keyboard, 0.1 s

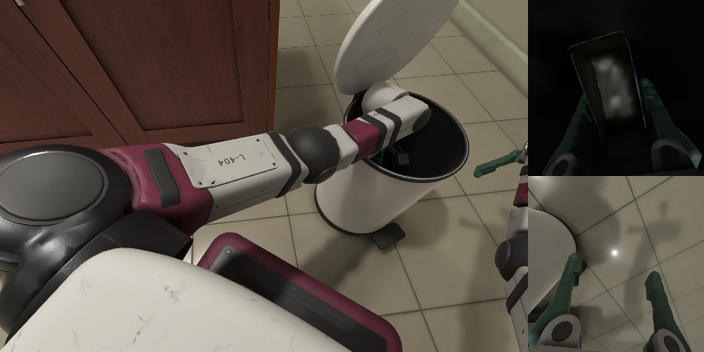R 528 445 246, 13 99 5, 79 -8 -60, 100. L 273 540 335, 15 97 -19, -80 0 -61, 71. Camera 719, 0 86 51, 100 0 0

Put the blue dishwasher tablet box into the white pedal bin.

L> f2 x2
